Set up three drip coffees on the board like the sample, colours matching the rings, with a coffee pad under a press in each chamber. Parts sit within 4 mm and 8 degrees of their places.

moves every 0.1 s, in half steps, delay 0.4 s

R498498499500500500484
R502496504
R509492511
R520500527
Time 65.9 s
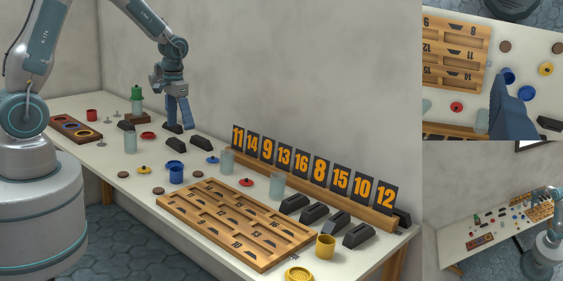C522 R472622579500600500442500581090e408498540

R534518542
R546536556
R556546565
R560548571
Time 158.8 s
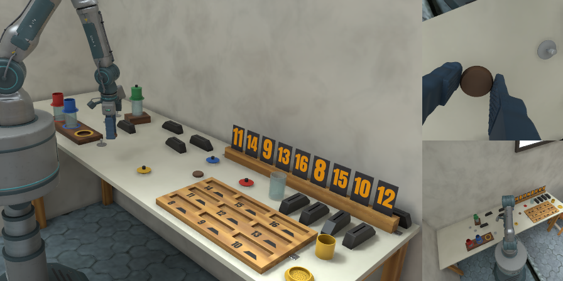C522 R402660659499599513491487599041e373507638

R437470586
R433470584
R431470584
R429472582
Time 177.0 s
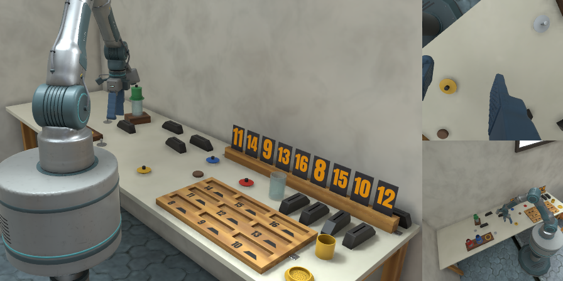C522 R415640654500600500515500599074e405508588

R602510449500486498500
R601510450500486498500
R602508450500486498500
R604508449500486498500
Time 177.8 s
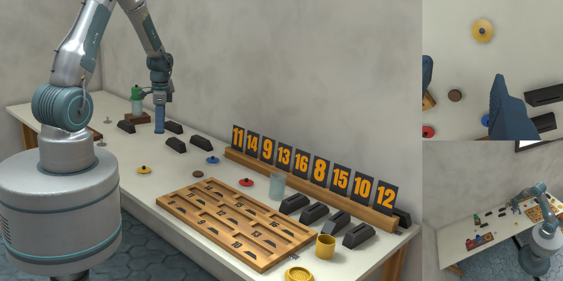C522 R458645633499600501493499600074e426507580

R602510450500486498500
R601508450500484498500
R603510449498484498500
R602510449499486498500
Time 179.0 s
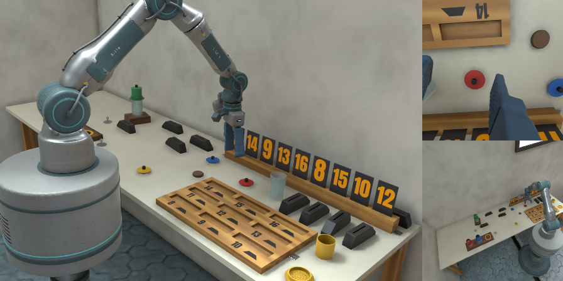C522 R521652603499600501463499593074e462521568

R585508457501486498500
R568510465501486498500
R543514479499488497500
R523514491499490497500
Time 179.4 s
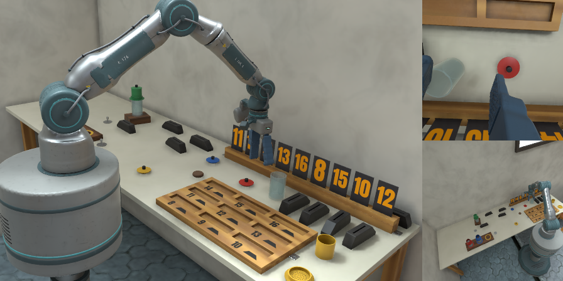C522 R546655591499600500452500588074e474531563

R507508497
hold
hold
hold
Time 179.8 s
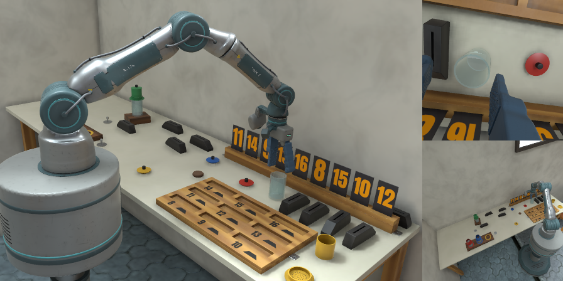C522 R559659585499600500444499583074e482541560

hold
R497498500
R496498502
R495498504
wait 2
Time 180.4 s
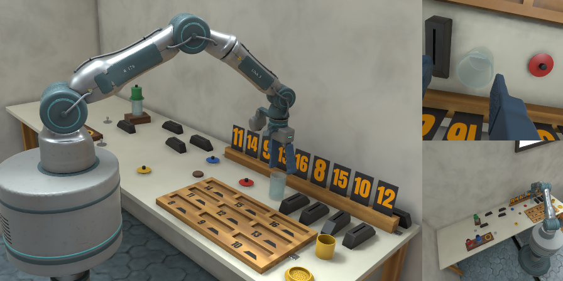C522 R559659584500600500442500582074e483542559

hold
R495504497
R492512494
R492532497
R496546499
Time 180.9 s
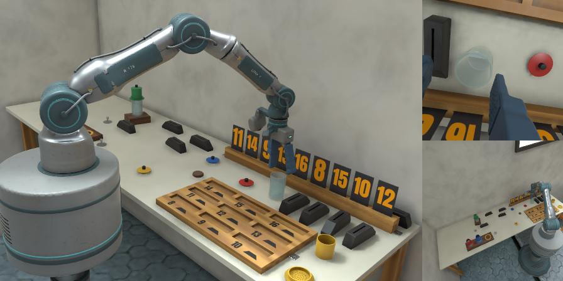C522 R559660585500600500442500582074e483542560

R497544500
R497530500
R497514500
hold
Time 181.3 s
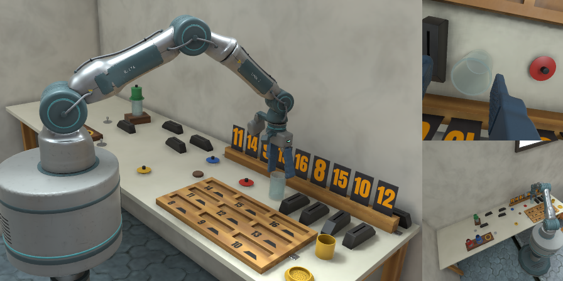C522 R558665584500600500442500582074e484544560

hold
hold
hold
R497496500500500500479
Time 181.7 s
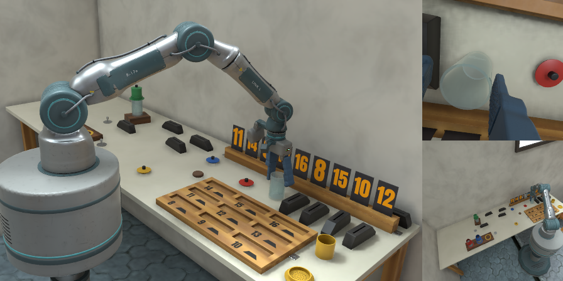C522 R558671584500600500442500582074e486548560

hold
hold
hold
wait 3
R498498499498500499496
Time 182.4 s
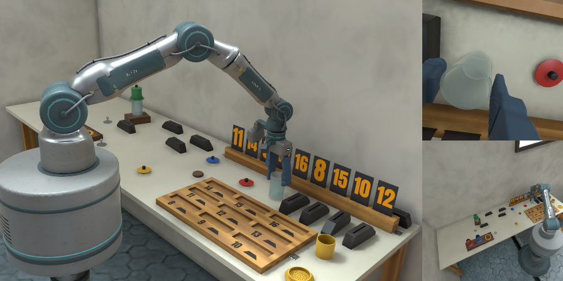C522 R558671584500600500442499582060e486548560

hold
hold
R497486500
R497472500
R492452504
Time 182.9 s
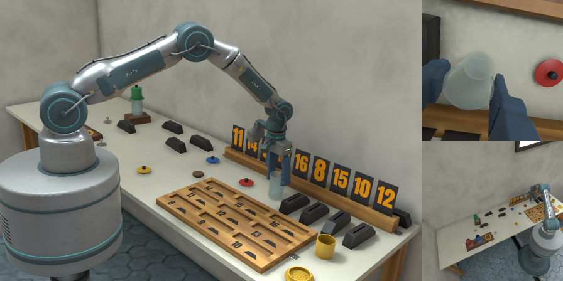C522 R558671584500600500442500582056e486548560

R484438508500502500500
R464426523500504500500
R440428536500504500500
R421444548500504500500
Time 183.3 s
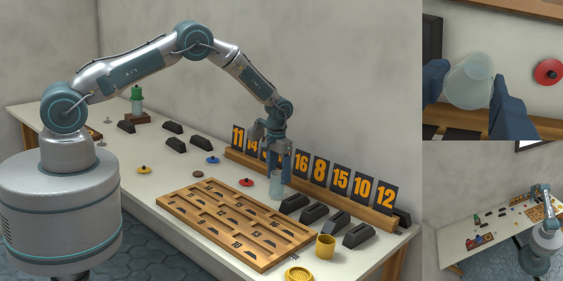C522 R559669584500600500442500582056e485547560

R411462553499504502500
R408478559499504502500
R405488560500504500500
R405494558502504501500
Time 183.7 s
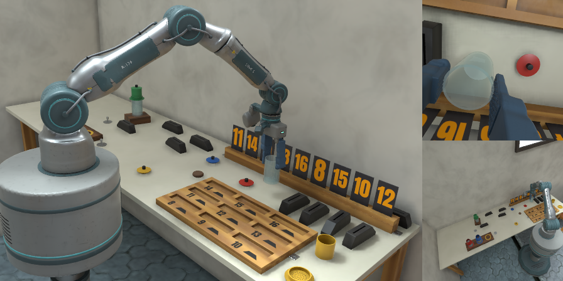C522 R552655589501600500444500583056e478535561

R404496557502504501500
R405496558501504503500
R405496559500504500500
R405496557500504500500
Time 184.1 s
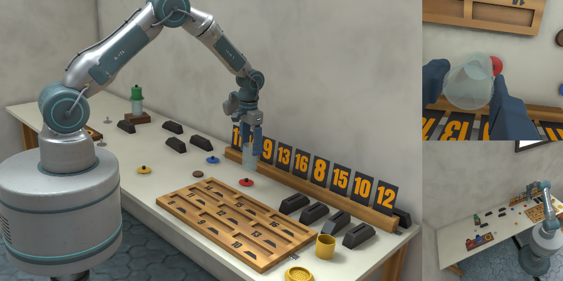C522 R533650601501600500447501585056e466525567

R405496558502504501500
R407494557501504503500
R405496557501504503500
R404496556500504500500
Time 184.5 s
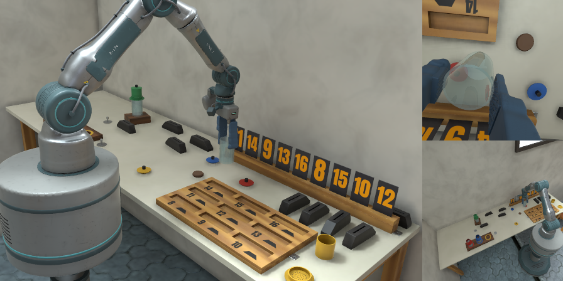C522 R513650613500600500450500586056e456519573

R405496557500504500500
R405494558502504501500
R406496557502504501500
R408496556502504501500
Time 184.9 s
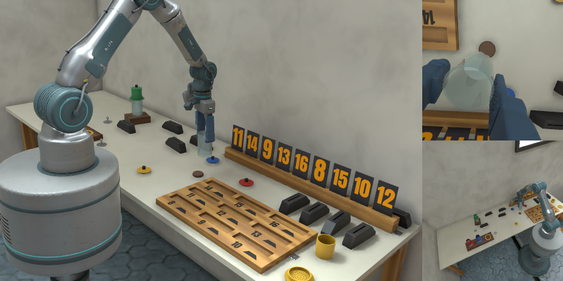C522 R493650626500600500452500588056e446516579

R407496556501504503500
R407496556501504503500
R408496557502504501500
R407496555502504501500
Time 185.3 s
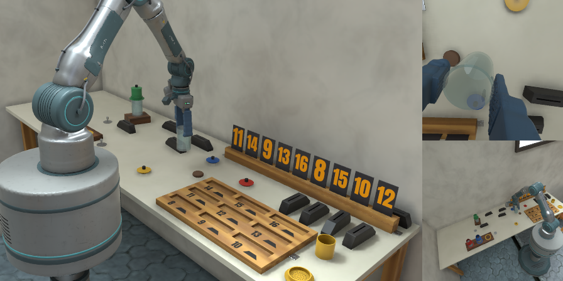C522 R473649639501600500455501590056e435514586

R406494555
R406494556500504500500
R406496556
R408496555501504503500
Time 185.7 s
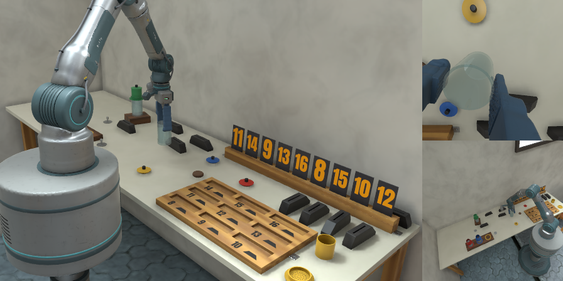C522 R453649651500600500458500591056e425515592

R408496556501504503500
R408494557502504501500
R406496554502504501500
R406494555502504501500
